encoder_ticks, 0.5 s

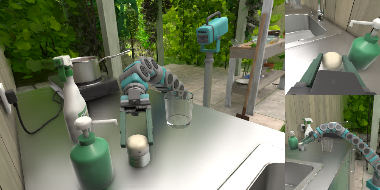R joints 28 13 2 5 33 23 -35, 794 -256 972, 90 9 -43, 10 -99 0, 54. Torso joints 197. Camera 1133 -195 1222, -93 -10 -36, -8 99 -8
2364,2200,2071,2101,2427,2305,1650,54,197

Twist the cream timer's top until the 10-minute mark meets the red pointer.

2368,2188,2059,2124,2409,2279,1669,44,196
